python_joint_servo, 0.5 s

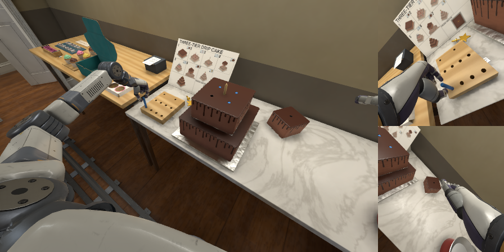R joints 111 75 -87 121 -97 79 -134, 489 -300 324, -1 5 -100, 100 5 -1, 28, tips 56 104 74, 26 141 101, 4 153 102, -18 145 98, -40 123 85. L joints 48 60 -38 70 77 -60 -16, 632 492 103, 0 0 -100, -97 24 0, 12, tips 15 -28 124, 15 -66 125, 7 -43 74, -10 -40 66, -22 -39 59. Torso joints 681. Base. Camera 123 29 590, 62 24 -74, 36 -93 0
right.servo_j([1.930, 1.301, -1.514, 2.107, -1.694, 1.379, -2.339])
right.gripper.move(0.028)
right.move_thumb(0.056, 0.104, 0.074)
right.move_index(0.026, 0.141, 0.101)
right.move_middle(0.004, 0.153, 0.102)
right.move_ring(-0.018, 0.145, 0.098)
right.move_little(-0.040, 0.123, 0.085)
left.servo_j([0.845, 1.047, -0.670, 1.224, 1.341, -1.049, -0.286])
left.gripper.move(0.012)
left.move_thumb(0.015, -0.028, 0.124)
left.move_index(0.015, -0.066, 0.125)
left.move_middle(0.007, -0.043, 0.074)
left.move_ring(-0.010, -0.040, 0.066)
left.move_little(-0.022, -0.039, 0.059)
torso.move(0.681)
base.move(0.000, 0.000, 0.000)

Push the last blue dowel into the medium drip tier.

right.move_index(0.027, 0.143, 0.097)
right.move_ring(-0.018, 0.145, 0.097)
left.servo_j([0.845, 1.048, -0.669, 1.226, 1.340, -1.050, -0.285])
left.gripper.move(0.003)
left.move_thumb(0.015, -0.034, 0.124)
left.move_index(0.015, -0.059, 0.125)
left.move_little(-0.021, -0.040, 0.060)
